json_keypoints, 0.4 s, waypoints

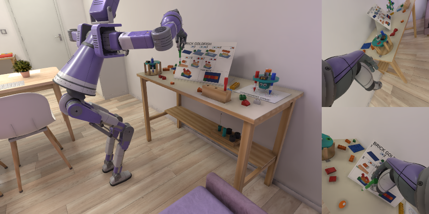R 534 -252 1006, 0 1 -100, 95 31 0, 10, tips 16 33 124, 24 59 125, 6 58 125, -10 43 56. L 392 383 924, 1 0 -100, -75 66 0, 39, tips 15 -20 124, 24 -74 125, 7 -74 125, -10 -40 66. Base. Camera -316 -1212 1168, 51 75 -43, 81 -59 -6
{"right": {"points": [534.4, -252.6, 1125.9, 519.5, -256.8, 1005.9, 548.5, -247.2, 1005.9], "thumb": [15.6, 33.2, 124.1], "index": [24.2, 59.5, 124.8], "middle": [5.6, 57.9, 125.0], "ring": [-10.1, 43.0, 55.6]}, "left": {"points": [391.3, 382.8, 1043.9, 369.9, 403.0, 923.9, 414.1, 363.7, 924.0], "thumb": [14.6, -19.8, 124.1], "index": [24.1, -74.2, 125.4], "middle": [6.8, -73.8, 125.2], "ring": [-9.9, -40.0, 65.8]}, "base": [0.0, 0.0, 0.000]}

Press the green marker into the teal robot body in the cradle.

{"right": {"points": [557.6, -102.9, 1130.9, 548.0, -105.5, 1010.9, 566.1, -97.1, 1010.9], "thumb": [16.6, 47.4, 119.4], "index": [22.8, 53.4, 123.0], "middle": [5.9, 51.1, 122.1], "ring": [-10.0, 42.2, 56.4]}, "left": {"points": [391.1, 382.7, 1044.0, 369.6, 402.8, 923.9, 413.9, 363.4, 924.1], "thumb": [14.6, -19.1, 124.1], "index": [24.1, -74.3, 125.4], "middle": [6.8, -73.8, 125.1], "ring": [-9.9, -40.1, 65.7]}, "base": [-0.1, 0.1, 0.000]}
